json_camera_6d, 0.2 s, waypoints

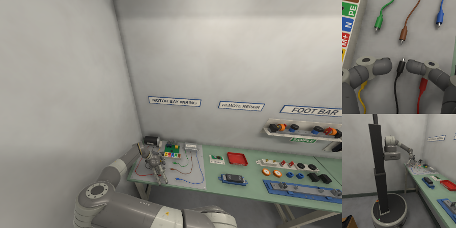R -50 409 891, 58 64 50, 2 61 -80, 20, tips 0 -23 157, 30 125 157, 0 21 160, -30 122 159. Base. Camera 1741, 0 -80 -60
{"arm": {"position": [-0.050, 0.409, 0.891], "rotation": [0.814, -0.473, -0.337, 0.023, 0.606, -0.795], "gripper": 0.020, "thumb": [0.000, -0.023, 0.157], "index": [0.030, 0.125, 0.157], "middle": [0.000, 0.021, 0.160], "ring": [-0.030, 0.122, 0.159]}, "base": [0.000, 0.000, 0.000]}

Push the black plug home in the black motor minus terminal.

{"arm": {"position": [-0.058, 0.429, 0.901], "rotation": [0.815, -0.472, -0.337, 0.022, 0.606, -0.795], "gripper": 0.020, "thumb": [0.000, -0.023, 0.157], "index": [0.030, 0.125, 0.157], "middle": [0.000, 0.021, 0.160], "ring": [-0.030, 0.125, 0.156]}, "base": [0.000, 0.000, 0.000]}
